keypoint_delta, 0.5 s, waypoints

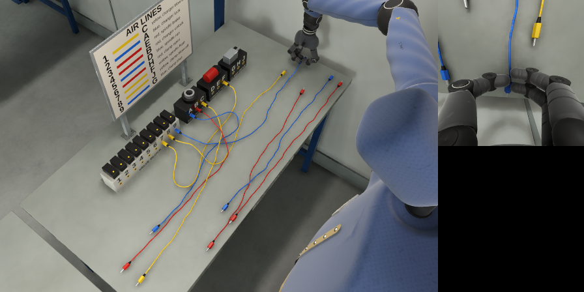R 390 1341 1378, -1 100 1, -82 -1 58, 0, tips 0 -13 158, 15 8 159, -15 10 160. Base. Camera 2230, 0 83 56, 100 0 0

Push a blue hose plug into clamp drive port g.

R441450457509500513494500500t500504498i500498499m500495498 B500501500
